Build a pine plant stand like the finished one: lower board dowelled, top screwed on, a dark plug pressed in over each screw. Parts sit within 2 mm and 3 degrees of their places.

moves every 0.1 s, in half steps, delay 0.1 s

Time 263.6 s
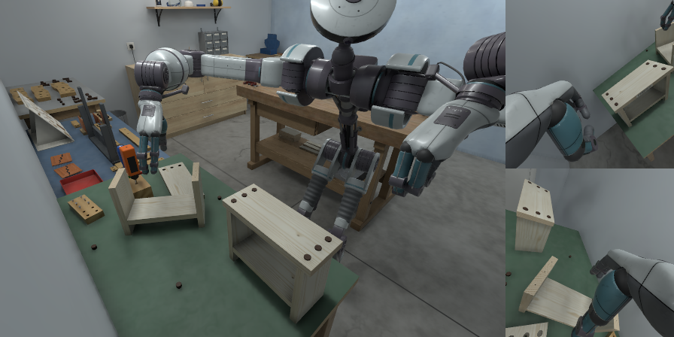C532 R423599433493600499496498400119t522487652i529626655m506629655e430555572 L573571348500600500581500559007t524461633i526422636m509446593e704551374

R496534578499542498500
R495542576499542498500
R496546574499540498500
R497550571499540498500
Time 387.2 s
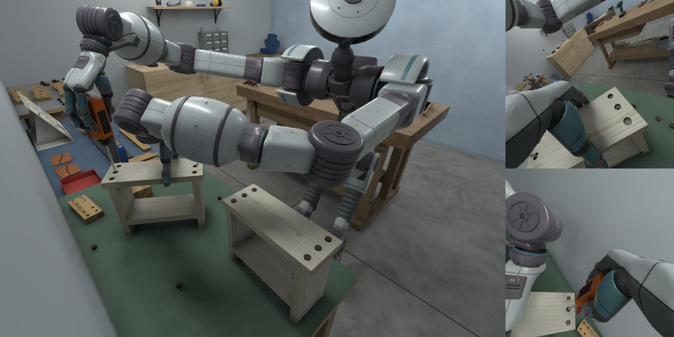C532 R394563418500600500467500405036t520531653i530587654m507588654e425546547 L434606423500600500516500401120t521514652i530370653m506370655e542567377

hold
R500500500
hold
R500502500
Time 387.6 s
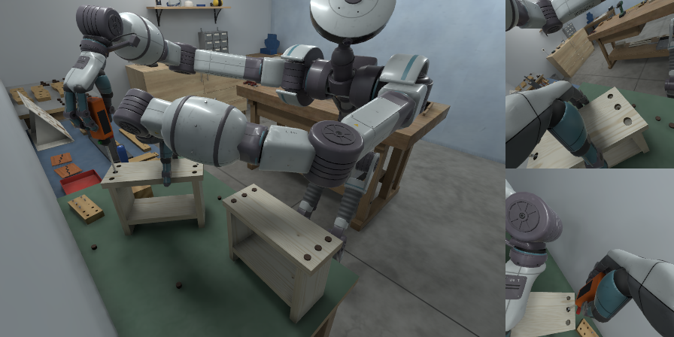C532 R394563418500600501468501405036t520531653i530587654m507588654e425546547 L434606423500600500516500401120t521514652i530370653m506370655e542567377

R500502500t501523494i500489498m499490497
R501502502
R501504502
R500506500
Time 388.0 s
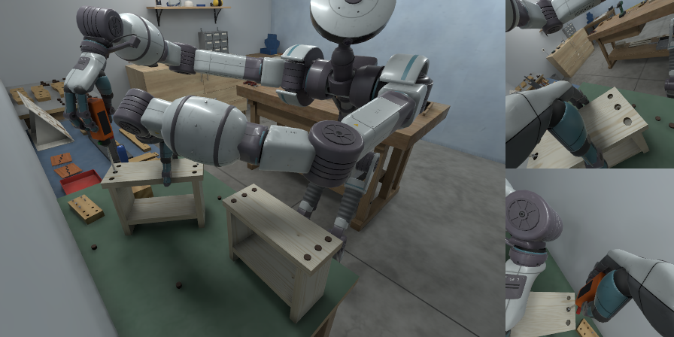C532 R394564418500600500468500405036t520531653i530588654m505588654e425546547 L434606423500600500516500401120t521514652i530370653m506370655e542567377

R497508499
R497510499
R498512501
R498514501
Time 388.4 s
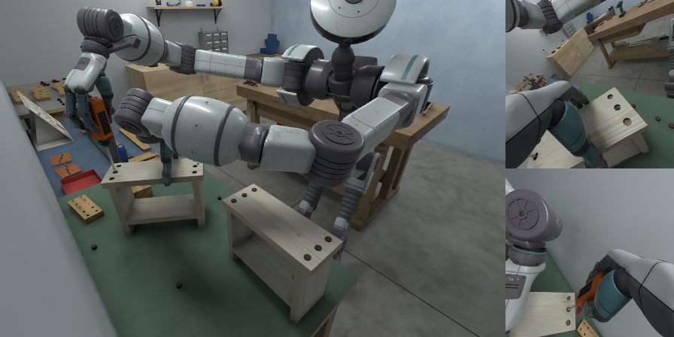C532 R394564418500600500468500405036t518531653i530587654m505589654e425546547 L435606423500600500516500401120t521514652i530370653m506370655e542567378

hold
R497514499503500501500
hold
R497514499
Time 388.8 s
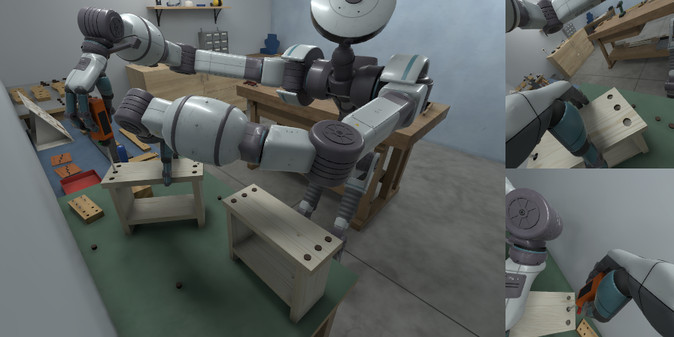C532 R394564418499600500468500405036t518531653i530587654m505589654e425546547 L435606423500600500516500401120t521514652i530370653m506370655e542567378

R497516499
hold
hold
L497500499
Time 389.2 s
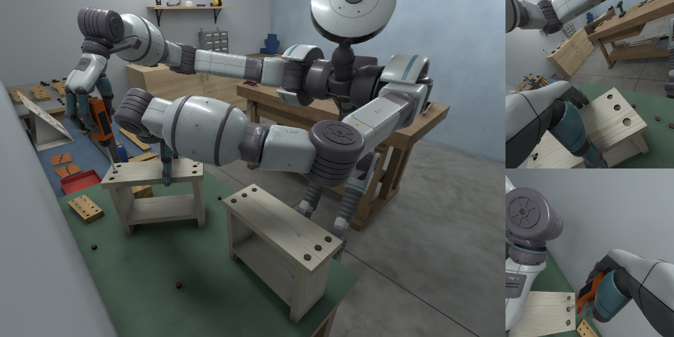C532 R394564418499600500468500405036t518531653i530587654m505589654e425546547 L435606423500600500516500401120t521514652i530370653m506370655e542567378

R496516500
hold
R497516502t504522494
R498516501
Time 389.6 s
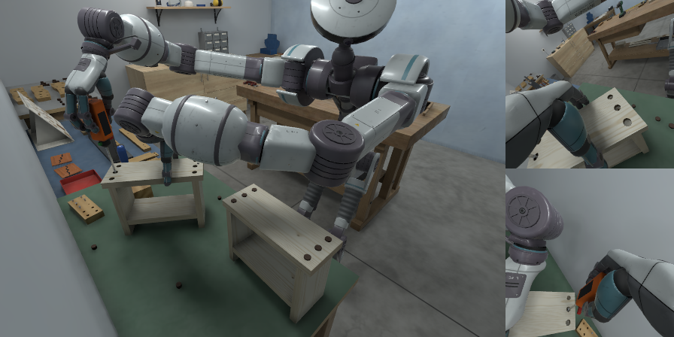C532 R394564418499600500468500405036t518531653i530587654m505589654e425546547 L435606423500600500516500401120t521514652i530370653m506370655e542567378

hold
R497516499
hold
hold
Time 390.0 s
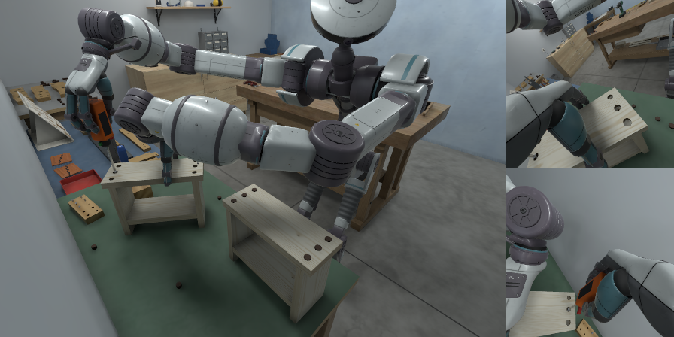C532 R394565418499600500468500405036t518531652i530587654m505589654e425547547 L435606423500600500516500401120t521514652i530370653m506370655e542567378

hold
Rt505522494
hold
hold
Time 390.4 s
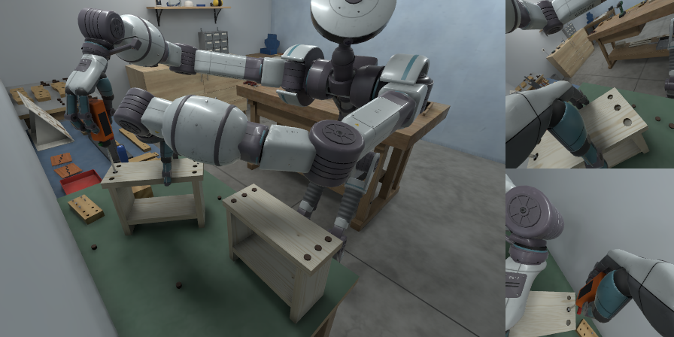C532 R394565418499600500468500405036t518531652i530587654m505589654e425547547 L435606423500600500516500401120t521514652i530370653m506370655e542567378

hold
hold
hold
hold
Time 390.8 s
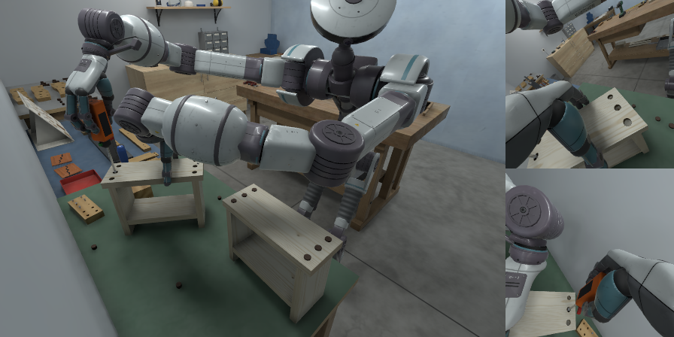C532 R394565418499600500468500405036t518531652i530587654m505589654e425547547 L435606423500600500516500401120t521514652i530370653m506370655e542567378

R497512502
R497508502
R498504501
R500500500
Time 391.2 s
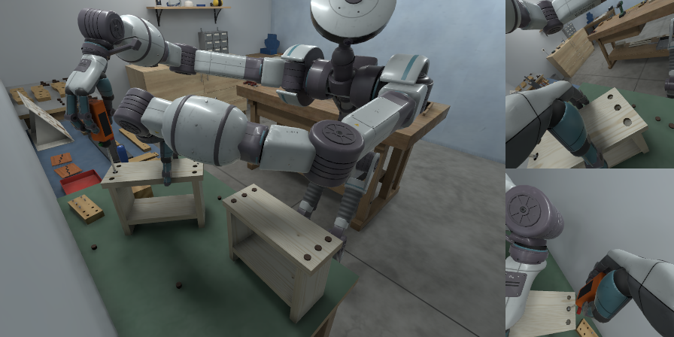C532 R394565418499600500468500405036t519531652i530587654m505589654e425547547 L435606423500600500516500401120t521514652i530370653m506370655e542567378

R500494500
R500490500
R500488500
R501488502
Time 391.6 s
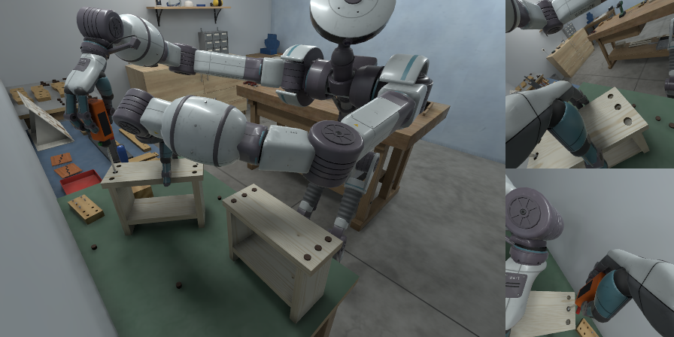C532 R394564418500600501468501405036t521531653i530588655m505588654e425546546 L434606423500600500516500401120t521514652i530370653m506370655e542567378

R501492502
R500494500
hold
hold
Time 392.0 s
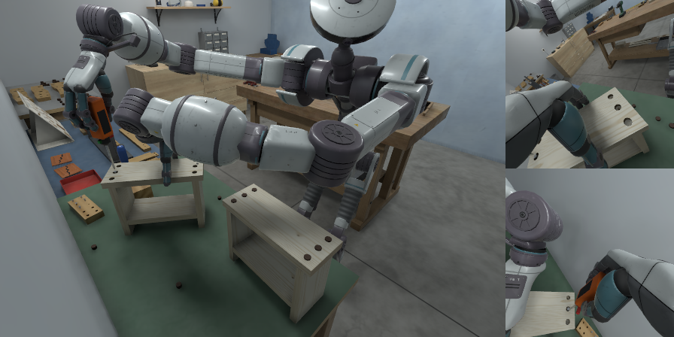C532 R394563418500600501468501405036t521531653i530588655m505588654e425546546 L434606423500600500516500401120t521514652i530370653m506370655e542567378

hold
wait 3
R503498501499500498500
R503500501497500499500
R501500502497500499500t501522494i500487497m501490496e502496508
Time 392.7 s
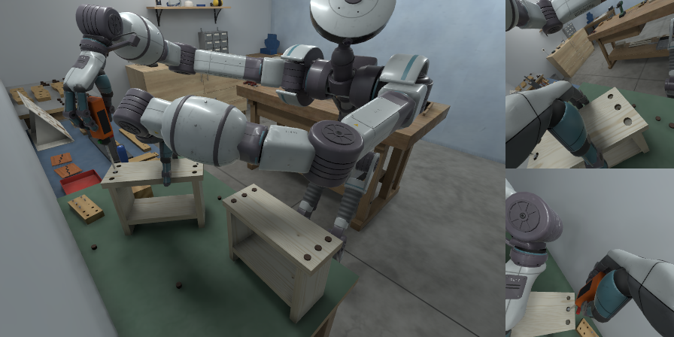C532 R394563418500600500468500405036t521531653i530588655m505588654e425546547 L434606423500600500516500401120t521514652i530370653m506370655e542567378

R501502502
R500502500
R502506499
R500506500
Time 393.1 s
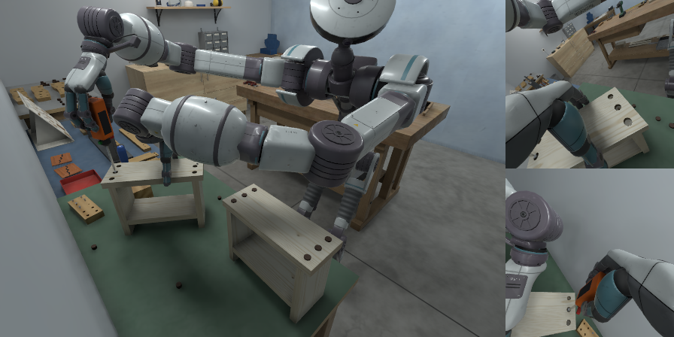C532 R394564418500600500468500405036t520531653i530588655m506588654e425546547 L434606423500600500516500401120t521514652i530370653m506370655e542567378

R500506500
R500506500
R500506500
R498508501
